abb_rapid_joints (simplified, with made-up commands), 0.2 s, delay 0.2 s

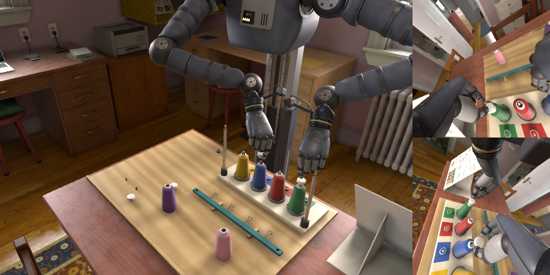R joints 60 0 -114 104 18 -63 74, 292 166 172, 0 0 -100, 59 81 0, 10, tips 15 29 124, 15 64 126, 7 45 63, -10 42 56, -22 42 51. L joints 6 79 -65 134 -7 -61 100, 313 317 181, 0 0 -100, -97 -23 0, 1, tips 16 -35 125, 16 -58 126, 7 -43 75, -10 -40 66, -21 -39 60. Torso joints 874. Base. Camera 1048 582 746, -65 -56 -52, -65 76 -1
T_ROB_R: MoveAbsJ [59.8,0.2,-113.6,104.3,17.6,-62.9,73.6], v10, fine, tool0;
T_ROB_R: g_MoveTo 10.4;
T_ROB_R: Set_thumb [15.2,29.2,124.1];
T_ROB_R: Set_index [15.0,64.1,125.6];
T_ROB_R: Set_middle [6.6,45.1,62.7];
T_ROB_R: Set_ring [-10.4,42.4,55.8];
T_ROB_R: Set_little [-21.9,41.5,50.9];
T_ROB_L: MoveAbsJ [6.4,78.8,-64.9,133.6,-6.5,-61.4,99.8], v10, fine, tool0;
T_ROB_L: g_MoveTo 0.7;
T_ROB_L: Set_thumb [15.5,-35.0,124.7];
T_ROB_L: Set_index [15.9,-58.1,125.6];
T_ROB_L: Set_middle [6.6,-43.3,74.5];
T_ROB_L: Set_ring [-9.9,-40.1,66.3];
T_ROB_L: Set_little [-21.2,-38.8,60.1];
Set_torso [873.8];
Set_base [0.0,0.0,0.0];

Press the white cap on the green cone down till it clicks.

T_ROB_R: MoveAbsJ [58.5,0.6,-114.1,103.2,15.8,-61.4,74.0], v40, fine, tool0;
T_ROB_R: g_MoveTo 0.0;
T_ROB_R: Set_thumb [16.1,43.2,120.4];
T_ROB_R: Set_index [17.0,50.1,121.6];
T_ROB_R: Set_middle [6.6,45.2,62.7];
T_ROB_R: Set_ring [-10.6,42.6,55.5];
T_ROB_R: Set_little [-21.2,40.7,51.5];
T_ROB_L: MoveAbsJ [6.4,78.8,-64.9,133.5,-6.6,-61.3,99.9], v10, fine, tool0;
T_ROB_L: g_MoveTo 0.6;
T_ROB_L: Set_thumb [15.6,-35.0,124.7];
T_ROB_L: Set_index [15.7,-57.7,125.4];
T_ROB_L: Set_middle [6.5,-43.7,73.7];
T_ROB_L: Set_ring [-9.9,-40.2,66.5];
T_ROB_L: Set_little [-21.0,-38.8,60.1];
Set_base [0.1,0.0,0.0];
